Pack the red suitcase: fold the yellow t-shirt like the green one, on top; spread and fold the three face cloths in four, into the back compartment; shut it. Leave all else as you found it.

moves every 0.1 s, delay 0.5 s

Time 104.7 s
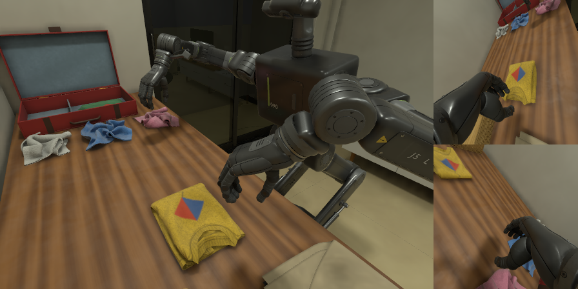C530 R444579465501600500444500417060t515509625i521584625m504584625r487585622l473587609e485548556 L516575335498600502594503465030t515476624i521431625m504431625r488430622l472428609e609558317

L503498501500498500500
hold
L501499500
hold
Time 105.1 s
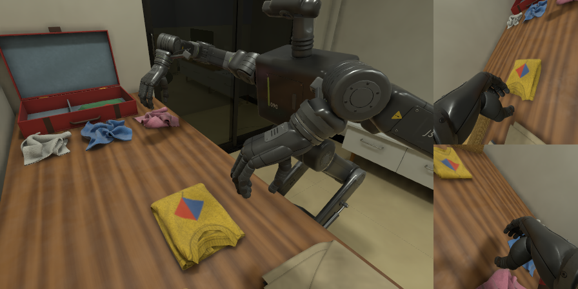C530 R445579465501600500444500417060t515509625i521584625m504584625r487585622l473587609e485548556 L521572336500600500599500484030t515476624i521431625m504431625r488430622l472428609e614555318

hold
R502499498499500499500
R504498495498500498500
R507498491496501495500
R510497486494501492500
R513496482492501489500
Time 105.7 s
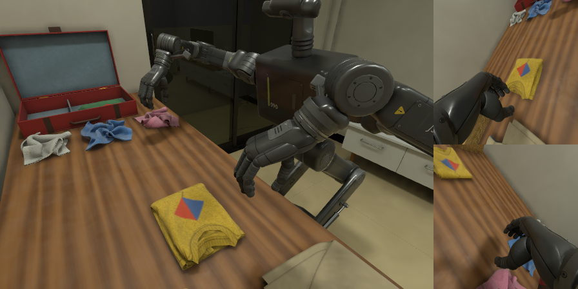C530 R445579465501600500444500417060t515509625i521584625m504584625r487585622l473587609e485548556 L522571336500600500599500487030t515476624i521431625m504431625r488430622l472428609e615555318

R515495478491502486500
R518493474489503483500
R521491470488504480500
R522487467487505477500
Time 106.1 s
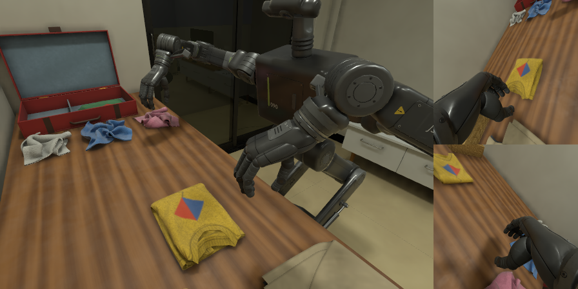C530 R446579462505600496443500418060t515509625i521584625m504584625r487585622l473587609e485548556 L522571336500600500599500487030t515476624i521431625m504431625r488430622l472428609e615555318

R523484465486506473500
R524480462485507469500
R523477460486508466500e484498484
R521473458486510463500 Le501498500
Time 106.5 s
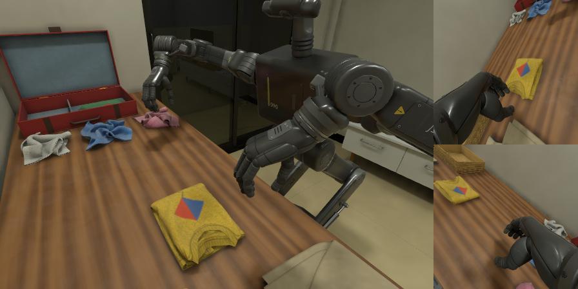C530 R453577452524595483441501419060t515509625i521584625m504584625r487585622l473587609e482545553 L522571336500600500599500487030t515476624i521431625m504431625r488430622l472428609e615555318

R517470458487511459500
R511468458488512456500
R506467458489513452500
R499468457490515449500
